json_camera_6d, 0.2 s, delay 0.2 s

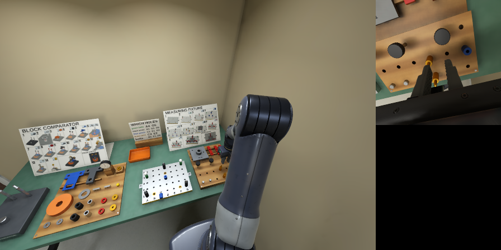R 225 215 748, -1 79 61, 97 -15 21, 26. Base. Camera 706, 0 -79 -61
{"arm": {"position": [0.225, 0.215, 0.748], "rotation": [-0.261, -0.594, 0.761, 0.965, -0.154, 0.211], "gripper": 0.026}, "base": [0.000, 0.000, 0.000]}

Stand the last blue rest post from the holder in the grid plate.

{"arm": {"position": [0.287, 0.230, 0.774], "rotation": [-0.261, -0.593, 0.762, 0.965, -0.160, 0.206], "gripper": 0.026}, "base": [0.000, 0.000, 0.000]}
